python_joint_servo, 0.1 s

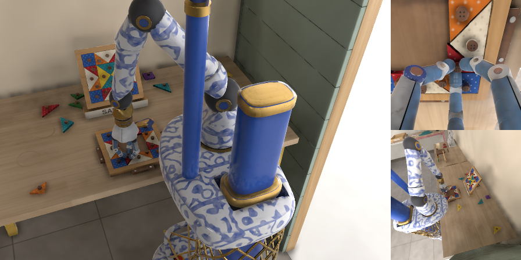R joints -68 34 -8 134 17 13 -105, 216 272 34, 0 -3 -100, -86 51 -1, 8, tips 0 -10 146, 12 7 146, -10 6 147. Torso joints 577. Base. Camera -840 502 1107, 68 -31 -67, -39 -92 4
arm.servo_j([-1.187, 0.602, -0.139, 2.346, 0.291, 0.232, -1.824])
arm.gripper.move(0.008)
arm.move_thumb(0.000, -0.010, 0.146)
arm.move_index(0.012, 0.007, 0.146)
arm.move_middle(-0.010, 0.006, 0.147)
torso.move(0.577)
base.move(0.000, 0.000, 0.000)

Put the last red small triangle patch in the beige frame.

arm.servo_j([-1.201, 0.602, -0.137, 2.348, 0.294, 0.228, -1.812])
arm.gripper.move(0.000)
arm.move_thumb(0.000, 0.001, 0.141)
arm.move_index(-0.001, -0.001, 0.139)
arm.move_middle(0.004, -0.003, 0.138)
